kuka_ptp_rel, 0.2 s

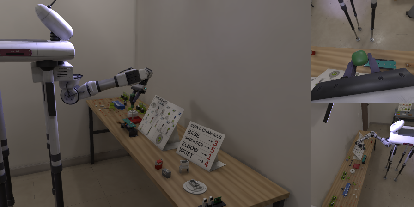R joints 25 107 -98 84 -48 111 44, 667 134 269, -56 -17 -81, -28 96 -1, 33. Torso joints 656. Base. Camera 23 -1538 741, 43 87 -27, 90 -43 3

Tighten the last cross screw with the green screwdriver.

PTP_REL {A1 -2.16, A2 1.38, A3 -2.57, A4 0.04, A5 -1.83, A6 0.46, A7 -7.54}
GRIP(0.4)
SET_torso({t1 1.1})
